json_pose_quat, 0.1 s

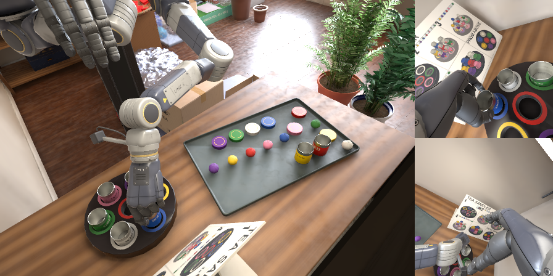R 532 -70 469, 0 0 -100, 100 0 0, 96, tips 15 -12 123, 21 106 124, 4 106 125, -13 107 122, -28 104 102. L 600 -120 85, 2 -2 -100, -86 50 -3, 26, tips 15 -18 124, 15 -74 125, 6 -45 63, -10 -43 56, -22 -41 51. Base. Camera 934 -98 624, -62 29 -73, 49 87 -8
{"right": {"position": [0.532, -0.070, 0.469], "rotation": [0.000, -0.707, -0.707, 0.001], "gripper": 0.096, "thumb": [0.015, -0.012, 0.123], "index": [0.021, 0.106, 0.124], "middle": [0.004, 0.106, 0.125], "ring": [-0.013, 0.107, 0.122], "little": [-0.028, 0.104, 0.102]}, "left": {"position": [0.600, -0.120, 0.085], "rotation": [0.006, -0.498, 0.867, -0.012], "gripper": 0.026, "thumb": [0.015, -0.018, 0.124], "index": [0.015, -0.074, 0.125], "middle": [0.006, -0.045, 0.063], "ring": [-0.010, -0.043, 0.056], "little": [-0.022, -0.041, 0.051]}, "base": [0.000, 0.000, 0.000]}

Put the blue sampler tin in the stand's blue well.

{"left": {"position": [0.599, -0.120, 0.082], "gripper": 0.011, "thumb": [0.016, -0.036, 0.121], "index": [0.017, -0.056, 0.121], "middle": [0.007, -0.045, 0.063], "ring": [-0.010, -0.042, 0.057], "little": [-0.021, -0.042, 0.052]}}
